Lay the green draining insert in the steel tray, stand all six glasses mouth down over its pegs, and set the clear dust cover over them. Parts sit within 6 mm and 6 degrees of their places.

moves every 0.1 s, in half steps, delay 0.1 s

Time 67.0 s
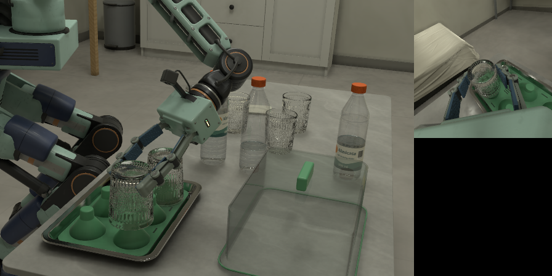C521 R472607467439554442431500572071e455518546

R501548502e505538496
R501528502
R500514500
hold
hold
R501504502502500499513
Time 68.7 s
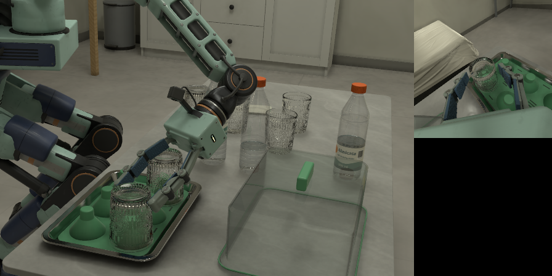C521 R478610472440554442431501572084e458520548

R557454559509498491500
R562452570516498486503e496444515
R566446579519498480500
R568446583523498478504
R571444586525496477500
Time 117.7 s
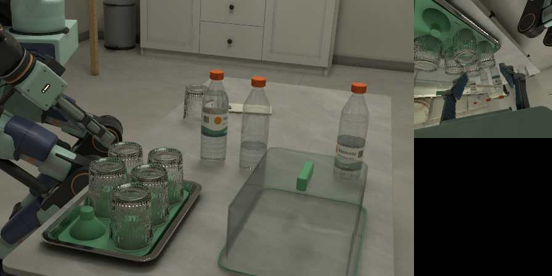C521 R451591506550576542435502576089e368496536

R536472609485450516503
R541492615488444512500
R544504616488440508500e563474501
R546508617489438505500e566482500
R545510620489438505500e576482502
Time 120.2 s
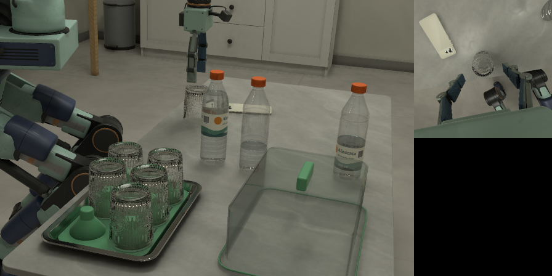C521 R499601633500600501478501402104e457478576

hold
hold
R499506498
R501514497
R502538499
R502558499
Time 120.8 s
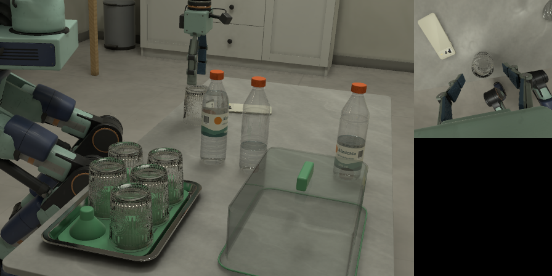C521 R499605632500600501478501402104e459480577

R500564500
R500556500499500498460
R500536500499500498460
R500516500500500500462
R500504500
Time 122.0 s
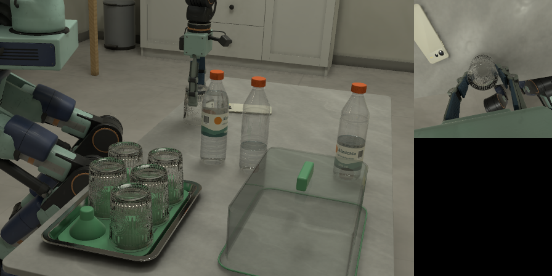C521 R499617632500600500478500402071e465487579

R499476494500502500500
R498460486500508500500
R492450460501522502500
R486450429503536505500e442468452
R482452405504548509500e429470438
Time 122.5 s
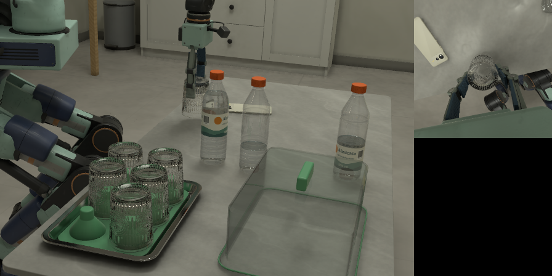C521 R498607624499600501463501407071e455480573

R478458391505556511500e421472440
R477460385504560509500e417474446
R479460384506560508500e414476454
R476462383505558506500e416478462
R474464384504556505500
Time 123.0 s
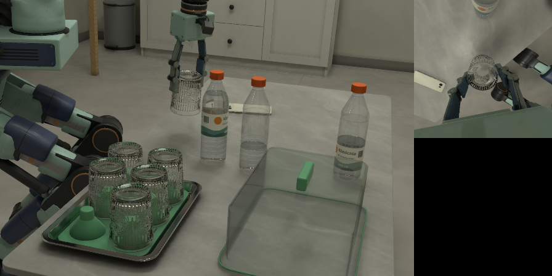C521 R491596592494599510420501440071e432473558

R473468382501556502500
R471472381496552500500
R469474382493550499500
R469476382491550500500
R469476382491548500500
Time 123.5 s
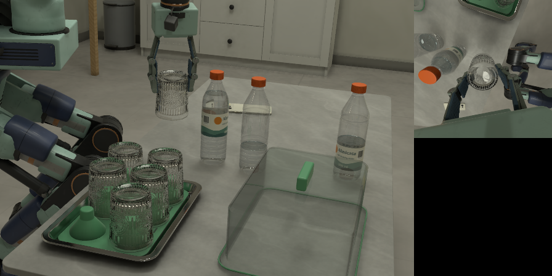C521 R483589560500600509401501486071e413466557

R468474380491548500500
R467476383492548502500e469496499
R468478380492550502500e477500493
R466482386492548502500e484504490
R463488385495546503500e487510486
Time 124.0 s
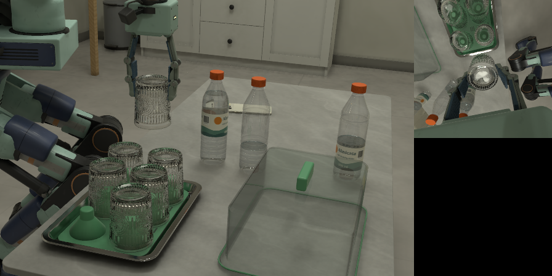C521 R474583528502600502405501532071e405465556

R456496384496546502500e488518479
R455502386496544502500e487524473
R453506385496544502500
R451508386498544501500
R452508390497542499500
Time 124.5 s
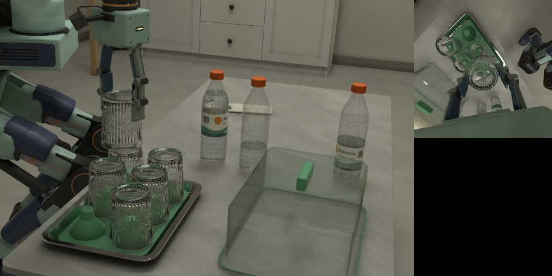C521 R462583499501600501425500566071e403471549

R452508390498542501500
R461506403498536501500
R471504425496528502500
R481502456496518500500
R491500482
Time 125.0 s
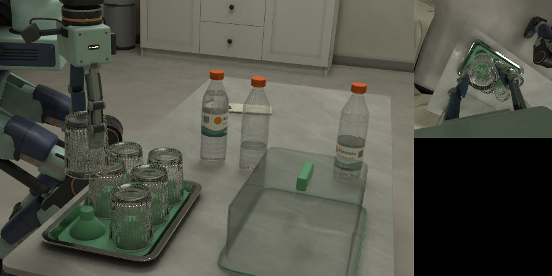C521 R451585473501600499451501587071e403482539

R497498495498502501500
hold
hold
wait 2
R500502500
R501510502
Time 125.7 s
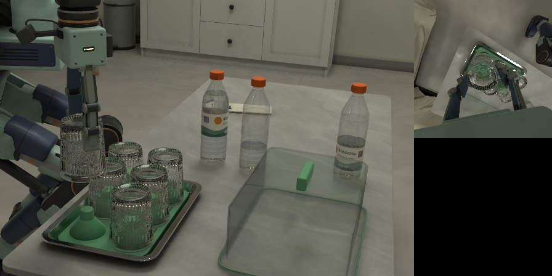C521 R451585473500600499452501588071e403483539

R504530503
R505550502
R503570501
R503578501e500540476
R501578502e500540476
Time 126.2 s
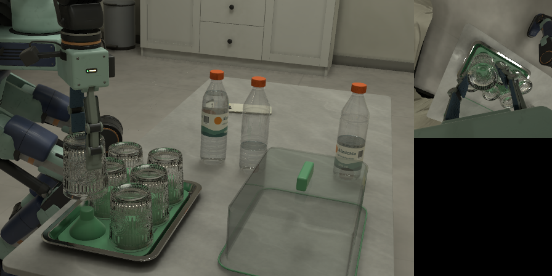C521 R451596473500600499452501588071e404487537

R498576501
R500558500
R500542500
R502520499
R500508500
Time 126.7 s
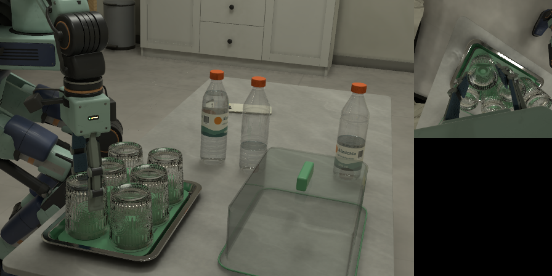C521 R451614473500600499452501588071e406497531

hold
hold
R500502500500500500512
R500500500
hold
hold
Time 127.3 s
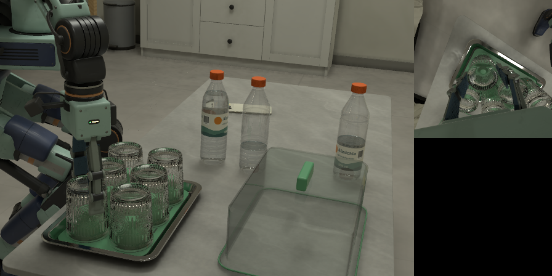C521 R452615473500600499452501588083e406497531

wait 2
R500498500
R500492500
R500474500
R502456499
R510442502501506497500
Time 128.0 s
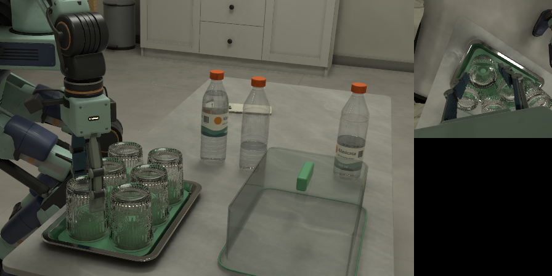C521 R452611473500600499452501588084e405494533

R521436503503512496506
R550438507504526494500
R581448513504540489509
R606462514505546487500
R616474512506544484503
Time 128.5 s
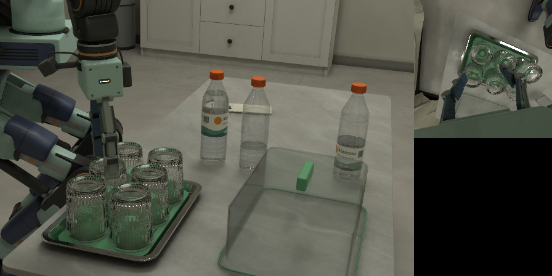C521 R465596475507600500474502597094e412489536

R621486509502540481500e542516500
R623488508500536480500
R623488508500534480503
R626490509500532480506
R623490508497530479500
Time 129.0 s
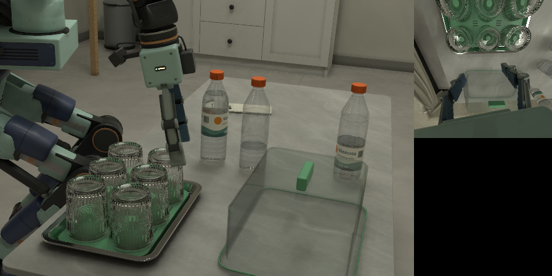C521 R499591478523597497510501600102e426494538

R625490507494528478504
R624490506493522477500
R620490506493516475500
R604492504491512476503
R583492503492508479500
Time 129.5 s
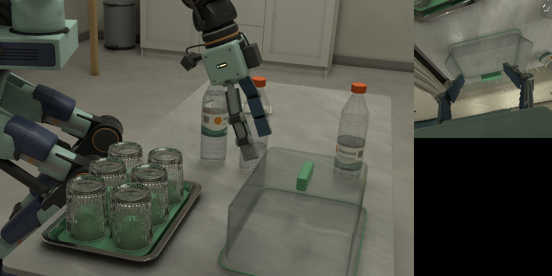C521 R532589480541590486531500595109e439499542

R551496500494504487500
R522498501
R506498499
hold
hold
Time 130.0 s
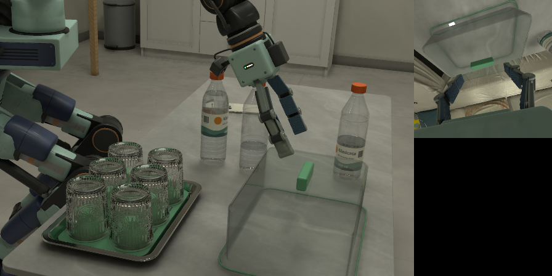C521 R542588480547586482534501594110e442501543

hold
R501504497499500498500
R505512496
R513532494
R524546491
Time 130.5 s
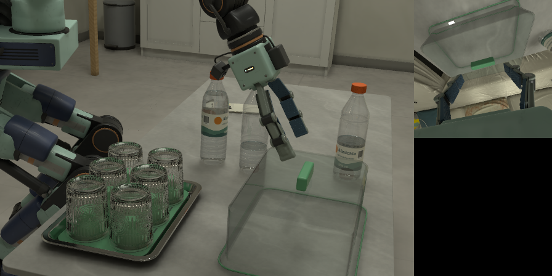C521 R543590479548586482534501594110e444503543

R527554492
R524546491500500500460
R517530494500500500460
R507514497499500498460
R504502498499500498464
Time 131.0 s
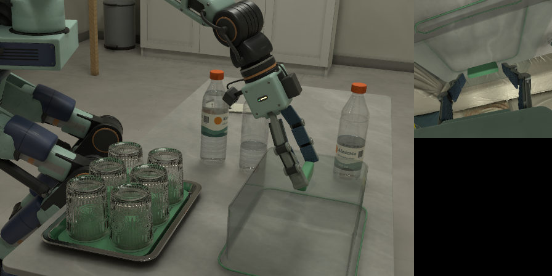C521 R548601477548586482533501594089e449516542

hold
hold
hold
hold
hold
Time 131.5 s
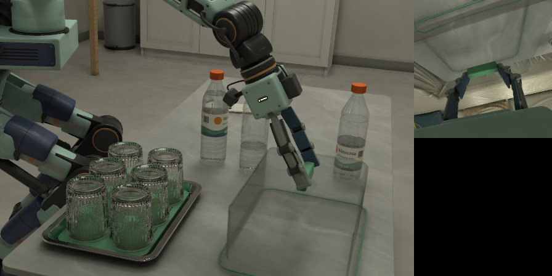C521 R548601477548586483533500594079e449516542

R500498500
R498492501
R494474501
R487452501
R463430502499498498500e456432492
R436420506499496498500e430410489
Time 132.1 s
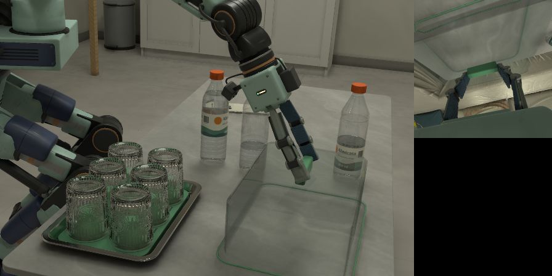C521 R546594478548586483533501594079e445507542

R416414509500494500500
R404416512500494500500
R398422513502494499500
R396430514503494501500
R390446516502494504500
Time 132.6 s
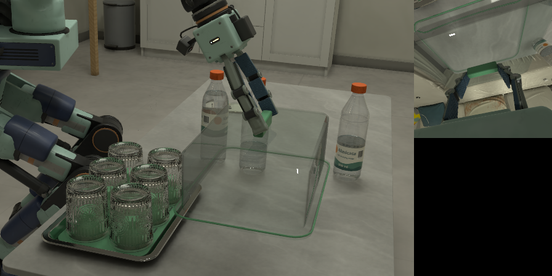C521 R522573480550585484529501596079e420482543

R384462517501496502500
R378478518
R375492521
R376502523e411468527
R378510522e415476527
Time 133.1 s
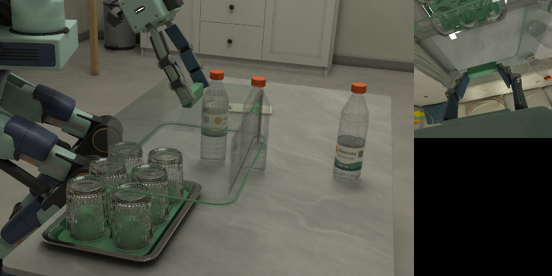C521 R490567486550586485527502596079e395469551

R394510519501502502500e429482527
R416508515e447488523
R447504509
R478502504
R495500503
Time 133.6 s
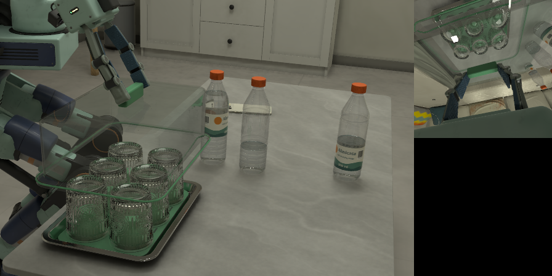C521 R468569490549586485528501596079e382465556

R496498500
hold
hold
R500498500
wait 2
R501502502
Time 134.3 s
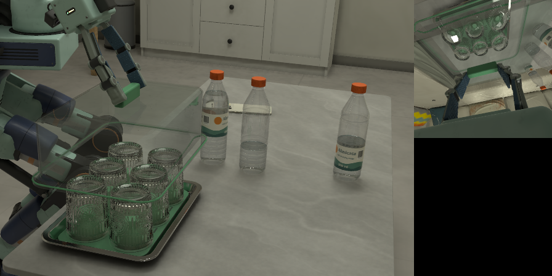C521 R467570490548586485528501596079e382465556

R501510502
R499532503
R499554503502500499500
R501572502
R500580500
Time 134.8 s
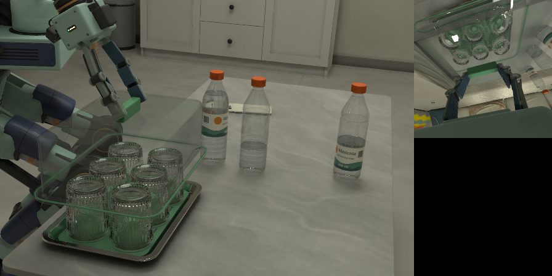C521 R467581490549586485528501596079e383470551

R498576501
R499564503
R499548503
R498534501
R499516498
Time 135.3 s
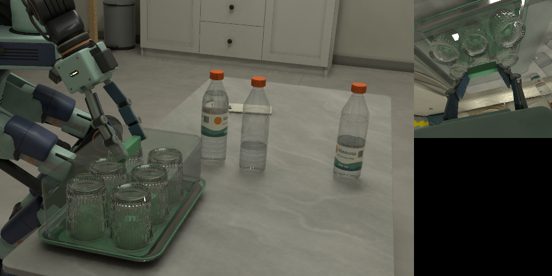C521 R467598490549586485528501596079e384478543

R500506500
hold
hold
R499504503501500502530
R501502502
hold
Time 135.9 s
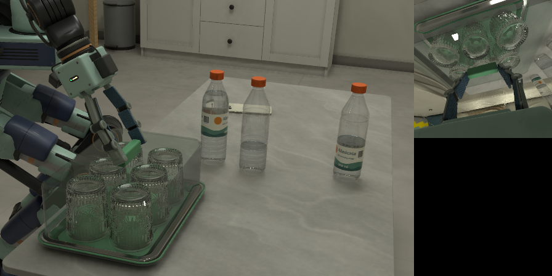C521 R467598490548586486527501596093e385479543

hold
hold
hold
R498498501
R496494500
R494480501
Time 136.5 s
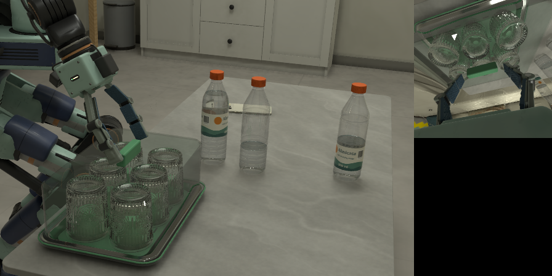C521 R467598490548586486527501596109e385478543

R490462502
R486446504
R485434505
R486418504
R490408502
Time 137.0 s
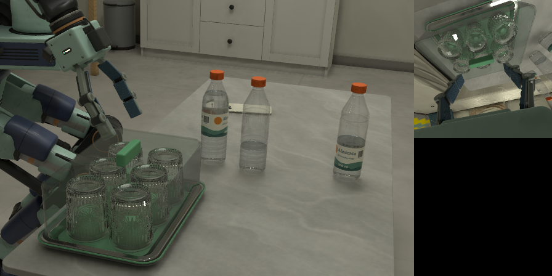C521 R463582491548586485528501596109e381469552

R496416500
R500430500
R502456499
R502480499499500498500
hold
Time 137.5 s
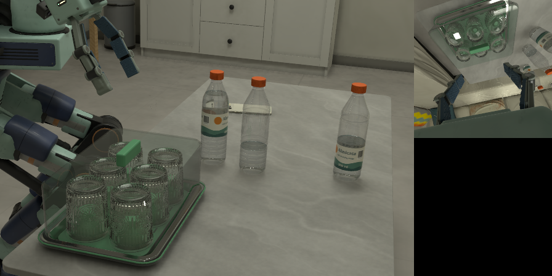C521 R463566492548586485528501596109e380463560

hold
hold
hold
hold
hold
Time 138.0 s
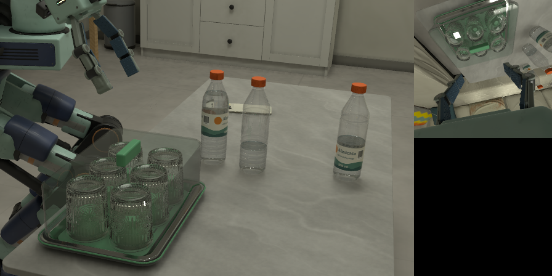C521 R463566492549586485528501596109e380463560

hold
hold
hold
hold
hold
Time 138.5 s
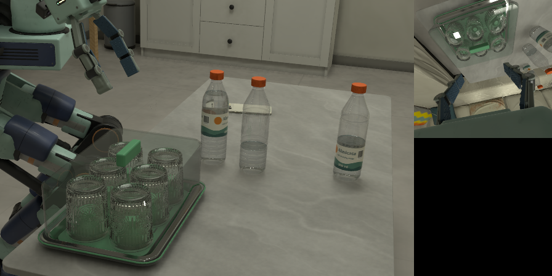C521 R463566492549586485528501596109e380463560

done
